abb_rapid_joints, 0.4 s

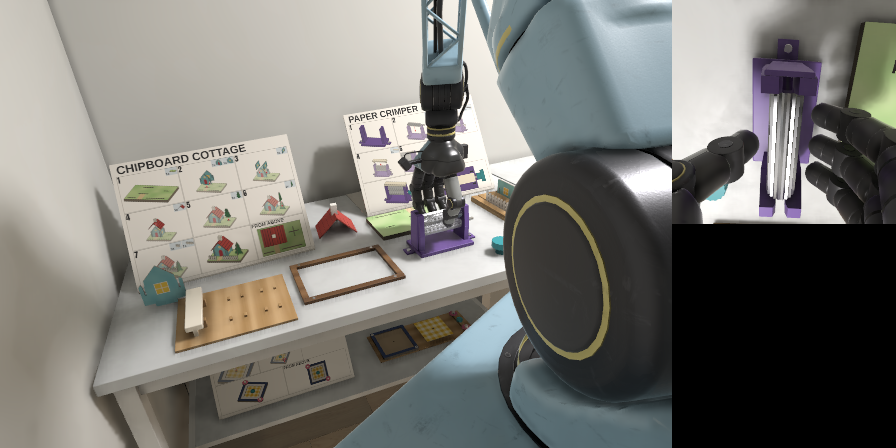R joints 36 44 -11 101 12 37 -30, 549 -476 87, 0 -1 -100, 92 -40 0, 44, tips 0 -35 175, 30 32 178, 0 33 178, -30 33 178. Torso joints 534. Camera 26 262 513, 70 -56 -44, -66 -74 -10
MoveAbsJ [36.0,43.6,-11.0,100.5,12.3,36.8,-30.2], vmax, fine, tool0;
g_MoveTo 44.1;
Set_thumb [0.0,-34.6,175.3];
Set_index [30.3,32.1,178.0];
Set_middle [0.0,32.8,178.0];
Set_ring [-30.3,32.6,178.1];
Set_torso [534.4];

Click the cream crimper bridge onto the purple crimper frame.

MoveAbsJ [35.8,39.2,-9.7,101.6,9.9,39.9,-34.3], vmax, fine, tool0;
g_MoveTo 44.9;
Set_thumb [0.0,-35.5,175.2];
Set_index [30.3,33.1,177.9];
Set_middle [0.0,32.9,177.9];
Set_ring [-30.3,32.7,178.0];
